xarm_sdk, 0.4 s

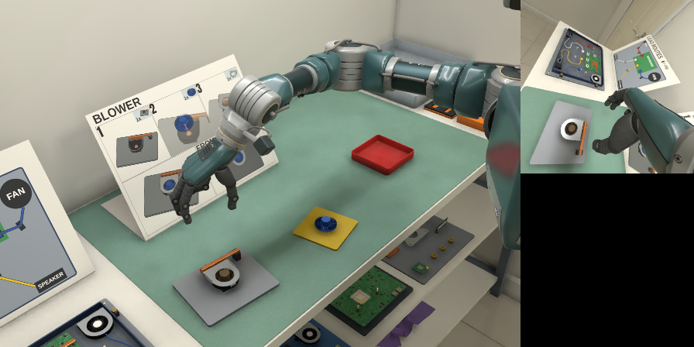R 607 38 178, 0 0 -100, 88 48 0, 72, tips 15 4 125, 24 91 126, 6 91 125, -10 40 66, -21 39 59. Base. Camera 352 823 832, 16 -80 -58, -99 -16 -5
arm.set_servo_cartesian([607.3, 38.0, 178.0, -180.0, 0.1, 118.8])
arm.set_gripper_position(633)
arm.move_thumb(15.0, 4.2, 124.6)
arm.move_index(23.6, 90.7, 125.6)
arm.move_middle(6.0, 90.8, 125.3)
arm.move_ring(-10.1, 39.9, 66.0)
arm.move_little(-21.0, 38.9, 59.4)
base.move(0.0, 0.0, 0.0)

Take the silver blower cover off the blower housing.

arm.set_servo_cartesian([600.5, 47.8, 104.9, -180.3, 0.0, 133.5])
arm.set_gripper_position(652)
arm.move_thumb(15.1, 2.5, 124.2)
arm.move_index(23.6, 91.4, 125.6)
arm.move_middle(6.0, 91.5, 125.3)
arm.move_ring(-10.2, 40.4, 66.8)
arm.move_little(-21.1, 38.8, 59.6)
base.move(0.1, 0.0, 0.0)
